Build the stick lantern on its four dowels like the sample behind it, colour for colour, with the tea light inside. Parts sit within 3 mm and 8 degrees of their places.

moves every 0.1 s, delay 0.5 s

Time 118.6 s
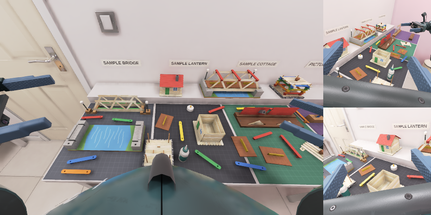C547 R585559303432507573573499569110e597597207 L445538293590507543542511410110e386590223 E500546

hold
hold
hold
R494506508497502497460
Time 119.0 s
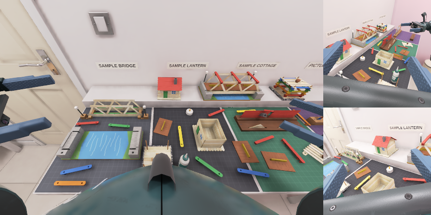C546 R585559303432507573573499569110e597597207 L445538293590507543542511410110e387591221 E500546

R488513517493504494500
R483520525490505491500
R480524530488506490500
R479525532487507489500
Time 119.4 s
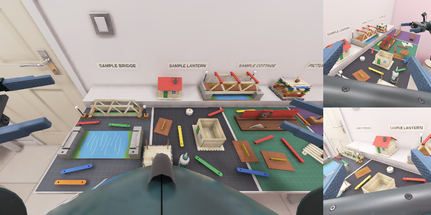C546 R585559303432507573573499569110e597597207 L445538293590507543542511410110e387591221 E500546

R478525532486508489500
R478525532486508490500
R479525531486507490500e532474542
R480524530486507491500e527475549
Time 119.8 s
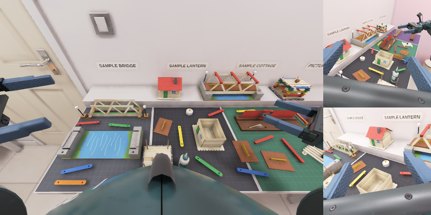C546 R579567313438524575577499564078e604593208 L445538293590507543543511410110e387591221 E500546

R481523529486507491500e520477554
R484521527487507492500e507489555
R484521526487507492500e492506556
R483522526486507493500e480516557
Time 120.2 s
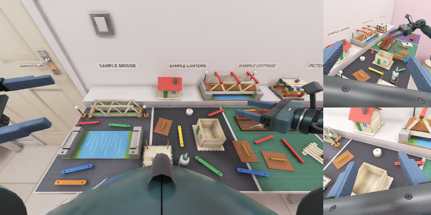C546 R569577326451547573583499556070e618582221 L445538293590507543543511410110e387591221 E500546

R481522528486507493500
R479523529485507493500
R477523529484507493500
R477523528484507493500
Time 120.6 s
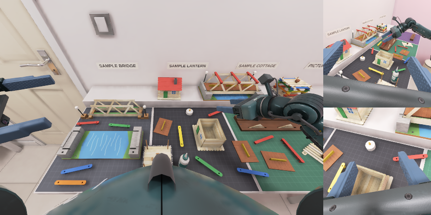C546 R561587337464566566588499548070e621578244 L445538293590507543543511410110e387591221 E500546

R478523528484507494500
R479522527484507495500
R479521526485507495500
R481519523487506495500
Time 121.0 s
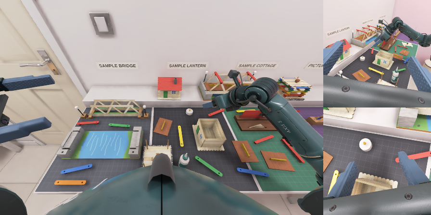C546 R553596350478582553592500539070e608584268 L445538293590507543543511410110e386590221 E500546

R485515518489504497500
R491509511493503499500
hold
hold
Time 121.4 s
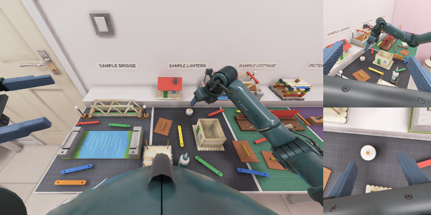C546 R543606361490594534595500530070e591582287 L445538293590507543543511410110e386590221 E500546

hold
hold
R497511498500499500480
R494521495
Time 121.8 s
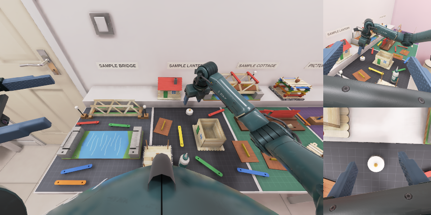C546 R539610367494597523597500525070e581579294 L445538293590507543543511410110e387590221 E500546

R496527492
R500526490
R502522493501500500500
R501516497
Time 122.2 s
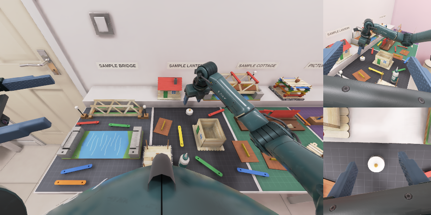C546 R538612366494597523597500526068e582580293 L445538293590507543543511410110e387591221 E500546

R500509499
hold
hold
R500499500500500500483
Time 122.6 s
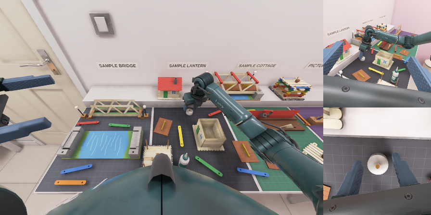C546 R538622363493597523597500526050e583585289 L445538293590507543543511410110e386591221 E500546

R500500500
hold
R500501501
hold
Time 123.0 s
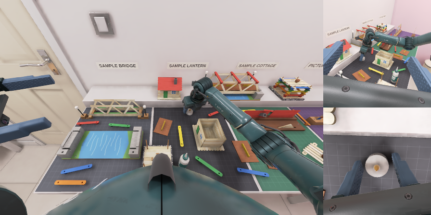C546 R538625363494597524597500526050e583585288 L445538293590507543543511410110e387590221 E500546

R500501500
Re497503499
hold
hold
R499490499
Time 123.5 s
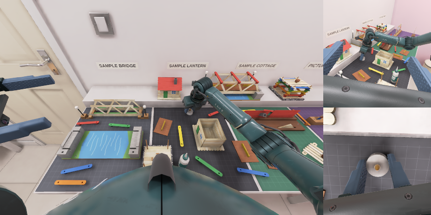C546 R538625363494597524597500526036e583585289 L445538293590507543543511410110e387591221 E500546

R497478497500498500500
R492468490500493500500
R486466480500486500500
R483467474500482500500e512487504
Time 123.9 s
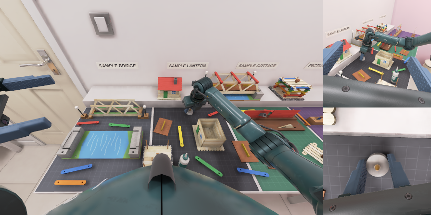C546 R538625363494597524597500526036e582586288 L445538293590507543542511410110e387591221 E500546

R481469472499481500500e511486505
R480471470499481500500e510485506
R478475468500481500500e509484507
R477478466500481500500e510481507
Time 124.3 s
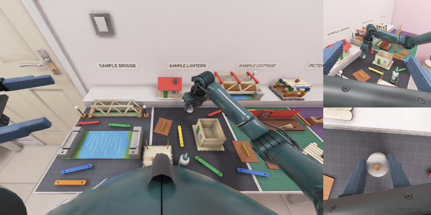C546 R534613358491597523593500536036e584583289 L445538293590507543542511410110e387591221 E500546

R477482466499481500500e509479508
R476486465499481500500e505482508
R475490463500481500500e502484508
R474493461500480500500e499488507
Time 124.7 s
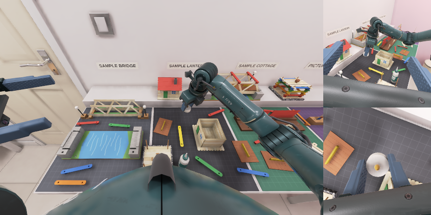C546 R526601346486597521580499560036e589577292 L445538293590507543542511410110e387591221 E500546

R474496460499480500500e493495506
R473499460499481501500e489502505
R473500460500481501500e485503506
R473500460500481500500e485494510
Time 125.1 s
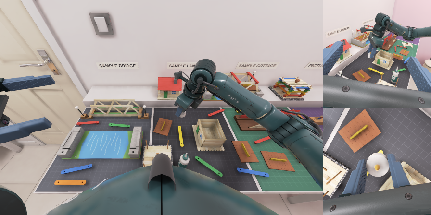C546 R516595330481597516560498580036e591570295 L445538293590507543542511410110e387591221 E500546

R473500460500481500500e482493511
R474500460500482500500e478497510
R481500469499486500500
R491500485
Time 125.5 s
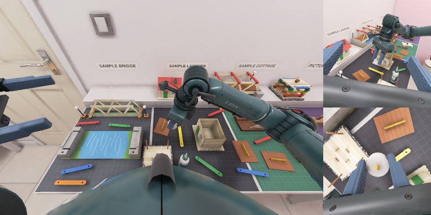C546 R505594313477597510535499594036e587569297 L445538293590507543542511410110e387591221 E500546

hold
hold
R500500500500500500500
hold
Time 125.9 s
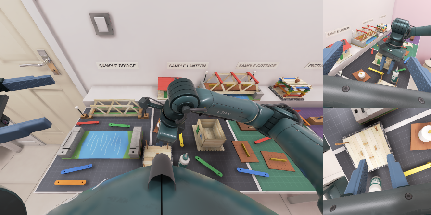C546 R495594297476597504510498599033e579567302 L445538293590507543543511410110e387591221 E500546

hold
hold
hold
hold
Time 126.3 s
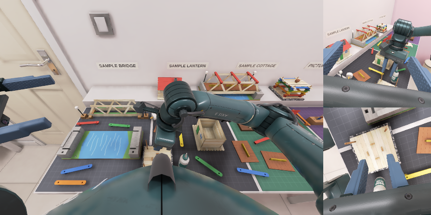C546 R495594297476597503509499600033e578568302 L445538293590507543543511410110e387591221 E500546

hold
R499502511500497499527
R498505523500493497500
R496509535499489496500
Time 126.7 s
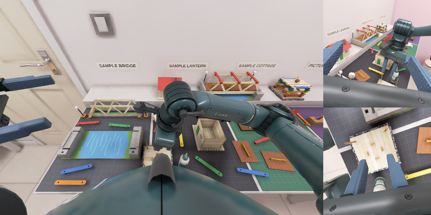C546 R495594297476597504509499600033e578567302 L445538293590507543543511410110e387591221 E500546

R495511544499487495500
R496512551500485494500
R496512551501485494500
R495512552501485494500
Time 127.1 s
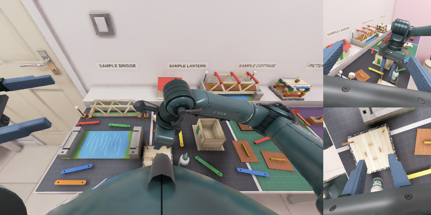C546 R494595301478597503505498600046e578567302 L445538293590507543543511410110e387591221 E500546

R495511552502485494500
R495511550502485495500
R496510545502486495500
R497508535502489496500
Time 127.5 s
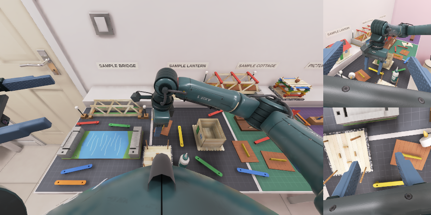C546 R492600321486599498484500599060e572562306 L445538293590507543543511410110e387591221 E500546

R498505524502493498500
R499502513
R500501504501499499500
hold
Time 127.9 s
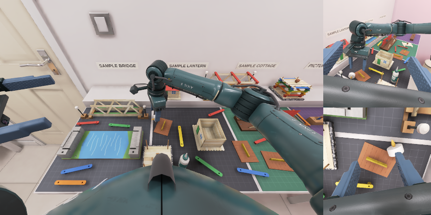C546 R490605342495600497463501593060e560557309 L445538293590507543543511410110e387591221 E500546

hold
R500509499500499501488
R499518499
R499526498499498501500
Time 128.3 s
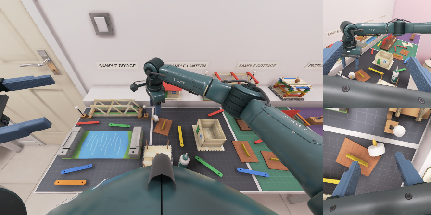C546 R489606348497600498457500590060e555555309 L445538293590507543543511410110e387591221 E500546

R499527498499498501500
R500527498500498501500
R500522499
R500517500
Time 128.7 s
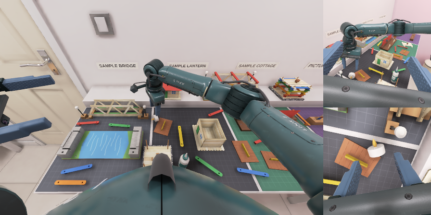C546 R489610348496600498456500590048e555557309 L445538293590507543542511410110e387591221 E500546

R500512500
hold
R500502500
hold
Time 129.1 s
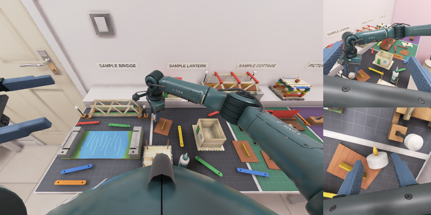C546 R489621347495600498454500589048e555562307 L445538293590507543543511410110e387591221 E500546

R500500500500500500483
hold
R500501500
hold
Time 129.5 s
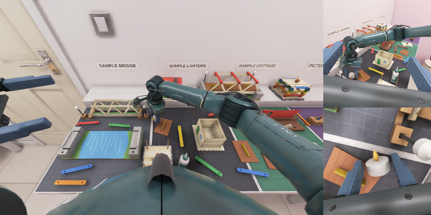C546 R489624347495600498454500589048e555563307 L445538293590507543543511410110e387591221 E500546

hold
hold
R500501500500500500495
hold
hold
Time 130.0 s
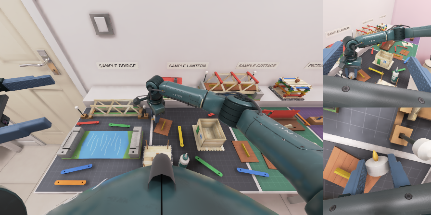C546 R489624347495600498454500589036e554563307 L445538293590507543542511410110e387591221 E500546

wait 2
R500490500
R501480501499500501500
R504477502498501504500
R508483501497503507500
R512489502495506511500e523507497
R514495503493507513500
R516499503493507515500
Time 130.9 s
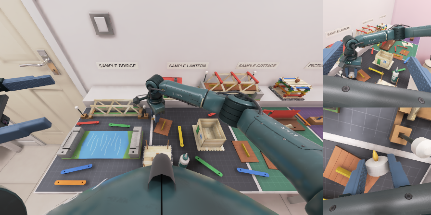C546 R489620347495600498454500589036e555562307 L445538293590507543543511410110e387591221 E500546

R516499504494507516500
R517500504494507516500
R516500504495507516500
R516500504495508516500
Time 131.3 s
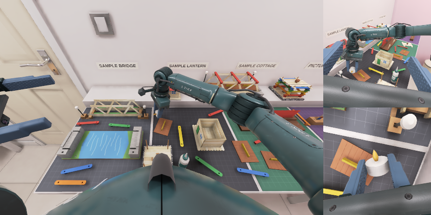C546 R494615348481598491460500592036e564563306 L445538293590507543542511410110e387591221 E500546

R517501504495508516500
R517502505496507517500
R517502505497507517500
R516502505497507516500
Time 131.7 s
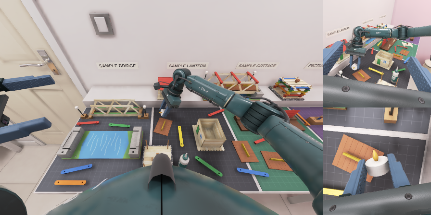C546 R501614350457590487470500595036e575568302 L445538293590507543542511410110e387591221 E500546

R516503505497507516500
R516503505498508517500
R517503505498508517500
R516503505499507517500
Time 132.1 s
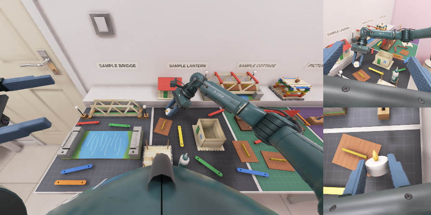C546 R508615352436575487481500598036e584575296 L445538293590507543542511410110e387591221 E500546

R515505505499507516500
R512511503500505511500
R507516502500503506500
R503515501
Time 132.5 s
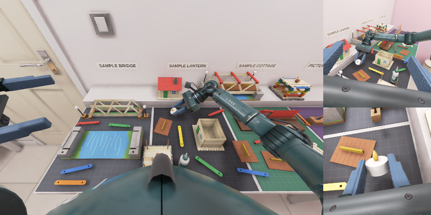C546 R515616354418557493492500600036e589581289 L445538293590507543542511410110e387591221 E500546

R501512500
hold
R500503499500500500520
hold
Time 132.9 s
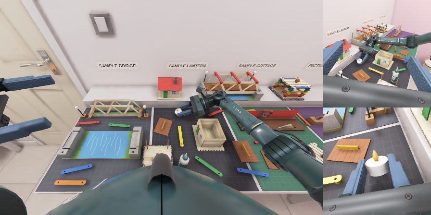C546 R520620356409542499499500600036e590586284 L445538293590507543543511410110e387591221 E500546

hold
R499499501
hold
hold
